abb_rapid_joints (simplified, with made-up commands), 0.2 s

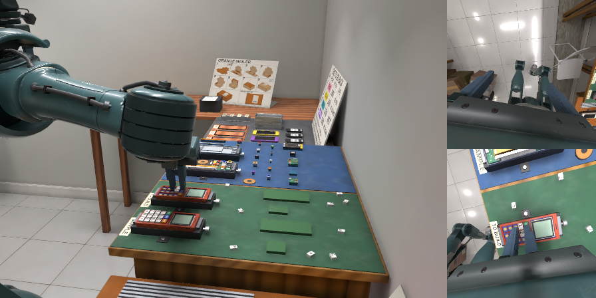R joints 104 99 -118 136 -107 68 20, 318 -350 46, 25 9 -97, 34 -94 0, 13. L joints 122 49 -90 124 -58 98 -102, 313 162 269, 0 0 -100, 0 -100 0, 110. Torso joints 370. Base. Camera -349 -828 428, 83 44 -34, 47 -88 0
T_ROB_R: MoveAbsJ [103.9,99.0,-117.6,136.1,-106.7,67.7,20.1], v10, fine, tool0;
T_ROB_R: g_MoveTo 12.9;
T_ROB_L: MoveAbsJ [122.4,48.6,-89.8,124.5,-58.2,97.6,-101.8], v10, fine, tool0;
T_ROB_L: g_MoveTo 110.0;
Set_torso [369.7];
Set_base [0.0,0.0,0.0];

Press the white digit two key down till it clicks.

T_ROB_R: MoveAbsJ [104.1,99.2,-116.9,136.3,-106.0,68.3,19.9], v30, fine, tool0;
T_ROB_R: g_MoveTo 6.9;
